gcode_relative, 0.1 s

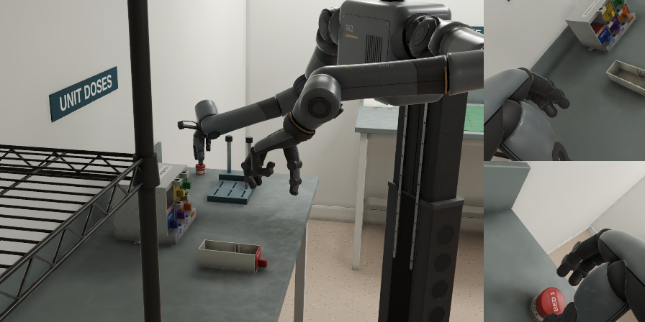R 348 -658 59, 1 0 -100, -26 -97 0, 47, tips 17 15 123, 26 79 124, 6 79 125, -13 40 67. L 522 289 311, 0 1 -100, -58 81 1, 72, tips 17 -2 124, 28 -91 125, 6 -91 124, -13 -40 66. Base. Camera 1075 1403 771, -38 -87 -31, -92 40 0

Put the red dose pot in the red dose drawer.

T1 G91 G1 X-0.9 Y0.3 Z-6.8 A0.5 B0.5 C-0.1 S47.3
T2 G91 G1 X0.0 Y0.0 Z0.0 A0.0 B0.0 C0.0 S72.3
